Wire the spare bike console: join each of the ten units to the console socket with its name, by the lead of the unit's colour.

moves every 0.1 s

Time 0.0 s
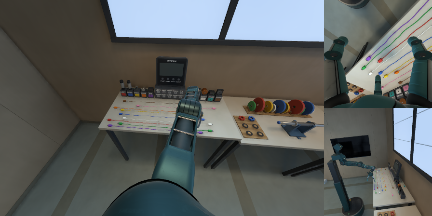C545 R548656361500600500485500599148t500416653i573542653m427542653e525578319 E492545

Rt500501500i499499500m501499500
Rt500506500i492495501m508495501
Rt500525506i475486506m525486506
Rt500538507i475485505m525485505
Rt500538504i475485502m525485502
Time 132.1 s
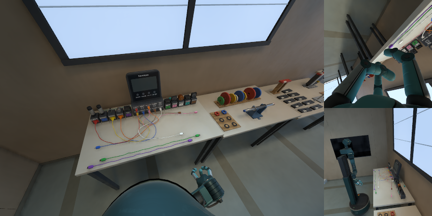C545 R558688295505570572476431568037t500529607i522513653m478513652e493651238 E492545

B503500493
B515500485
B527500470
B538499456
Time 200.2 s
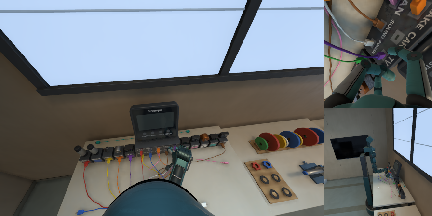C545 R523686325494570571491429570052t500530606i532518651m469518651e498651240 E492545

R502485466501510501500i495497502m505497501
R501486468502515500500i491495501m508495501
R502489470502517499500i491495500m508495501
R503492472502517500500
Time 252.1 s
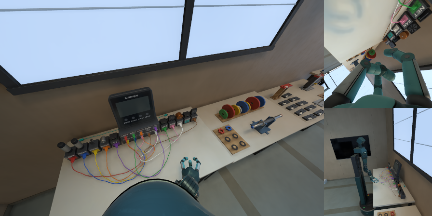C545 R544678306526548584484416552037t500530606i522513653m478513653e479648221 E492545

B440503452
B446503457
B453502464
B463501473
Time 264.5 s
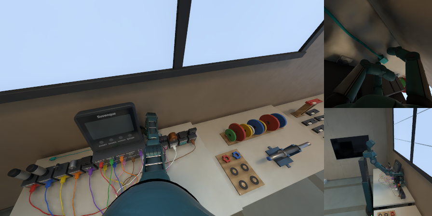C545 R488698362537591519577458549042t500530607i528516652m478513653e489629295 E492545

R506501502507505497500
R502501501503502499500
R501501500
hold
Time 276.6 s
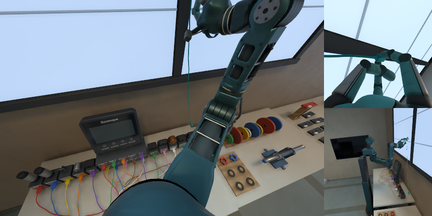C545 R522495369452458577522409465025t500530606i514508649m486508650e547567308 E492545

R500471499
R500472499
R500472500
R500472500
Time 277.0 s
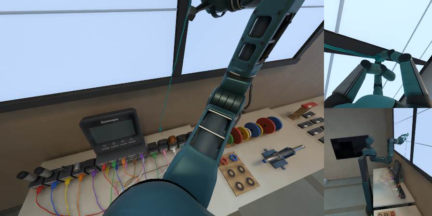C545 R522482369452458577522409465025t500530606i514508649m486508650e547555308 E492545

R500472500
R500472500
R500472500
R499473499
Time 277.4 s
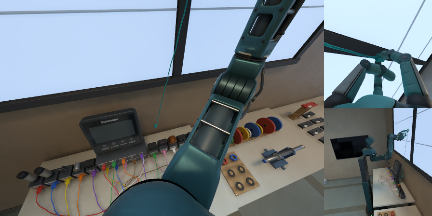C545 R523470369452458577522409465025t500530606i514508649m486508650e545542306 E492545

R500477499
R500487500
R500496500
R500500501
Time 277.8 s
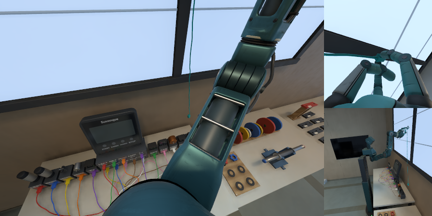C545 R522464369452458577522409465025t500530606i514508649m486508650e544536304 E492545

hold
hold
hold
hold
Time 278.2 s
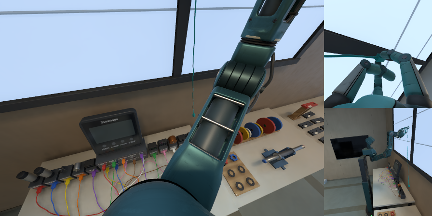C545 R522464369452458577522409465025t500530606i514508649m486508650e544536304 E492545

hold
hold
hold
hold
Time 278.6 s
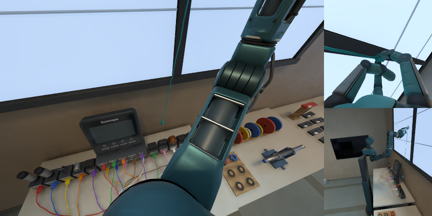C545 R522464369452458577522409465025t500530606i514508649m486508650e544536304 E492545

hold
hold
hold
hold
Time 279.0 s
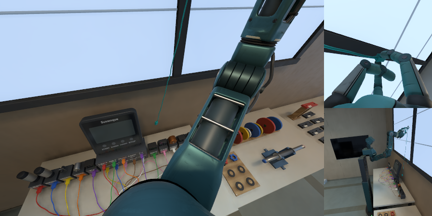C545 R522464369452458577522409465025t500530606i514508649m486508650e544536304 E492545

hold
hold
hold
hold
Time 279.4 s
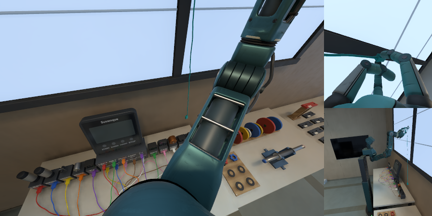C545 R522464369452458577522409465025t500530606i514508649m486508650e544536304 E492545

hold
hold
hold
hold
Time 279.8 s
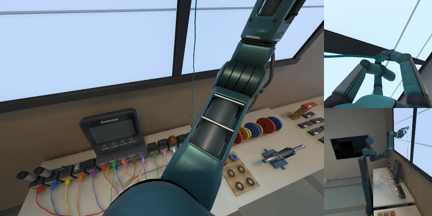C545 R522464369452458577522409465025t500530606i514508649m486508650e544536304 E492545

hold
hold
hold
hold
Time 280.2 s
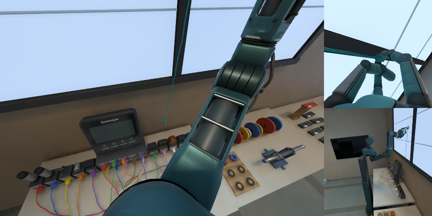C545 R522464369452458577522409465025t500530606i514508649m486508650e544536304 E492545

B499500500
B493500498
B484500495
B474500491
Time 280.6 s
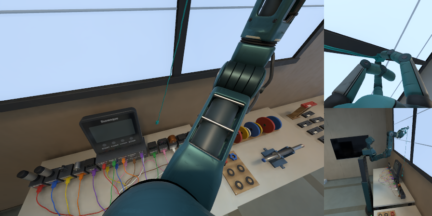C546 R522464369452458577522409465025t500530607i514508649m486508650e544536302 E492545

B464501487
B455501484
B448501483
B442501482
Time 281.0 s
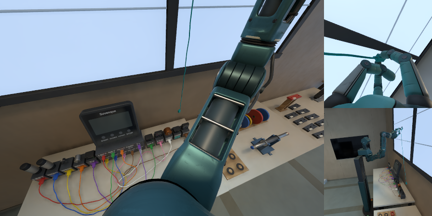C545 R522464369452458577522409465025t500530606i514508649m486508650e544536304 E492545

B436501480
B433501480
B432502479
R500499497 B431502479
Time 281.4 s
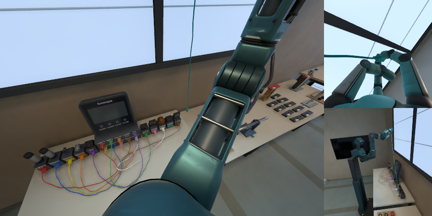C545 R522464369452458577522409465025t500530607i514508649m486508650e544536304 E492545

B432501481
B435501482
B440501481
B446501483
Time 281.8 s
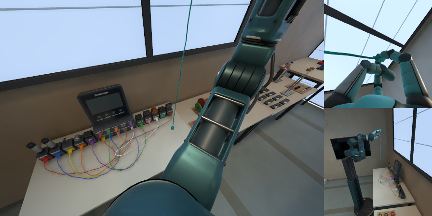C545 R523464369452458577522409464025t500530606i514508649m486508650e544536305 E492545

R498501504 B453501486
B461501488
B469501492
B479500495
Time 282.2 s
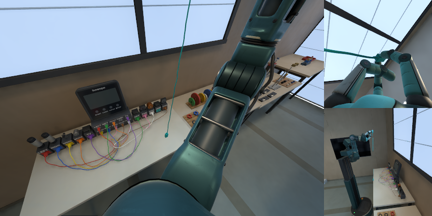C545 R522464369452458577522409464025t500530606i514508649m486508650e544536305 E492545

B490500498
hold
hold
hold
